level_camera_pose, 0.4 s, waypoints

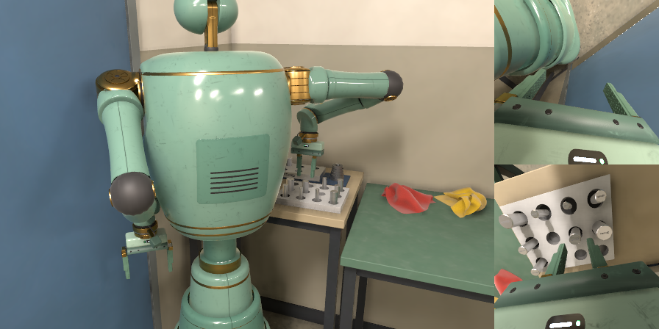R 214 506 1423, -4 100 -8, -93 0 38, 38. L -286 673 1049, 0 100 0, -95 0 -31, 110. Base. Camera 1448, 0 31 95, 100 0 0
R553627606496600492407500538038 L428668512500600500405500469110 B500500500

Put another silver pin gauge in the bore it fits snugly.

R554627604496600491407500538038
